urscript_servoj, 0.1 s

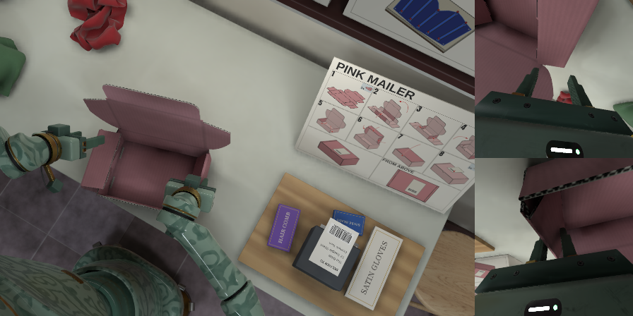R joints 60 41 -66 118 69 -95 80, 502 -133 56, 48 17 -86, -30 95 2, 25. L joints 98 44 -99 135 80 -97 146, 448 137 136, 54 -8 -84, -28 92 -27, 58. Torso joints 316. Base. Camera 381 -339 1135, 20 14 -97, 51 -86 -1
servoj([1.0399, 0.7155, -1.1534, 2.0578, 1.2104, -1.6585, 1.3996]) # right
rq_move(198) # right
servoj([1.7181, 0.7737, -1.7217, 2.3564, 1.4038, -1.6917, 2.5478]) # left
rq_move(120) # left
set_torso([0.316])
set_base([0.000, 0.000, 0.0000])

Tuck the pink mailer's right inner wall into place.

servoj([1.0221, 0.7132, -1.1632, 2.0196, 1.1860, -1.6372, 1.3755]) # right
rq_move(220) # right
servoj([1.7203, 0.7682, -1.7195, 2.3464, 1.4096, -1.6900, 2.5418]) # left
set_torso([0.315])
set_base([0.000, 0.000, -0.0004])
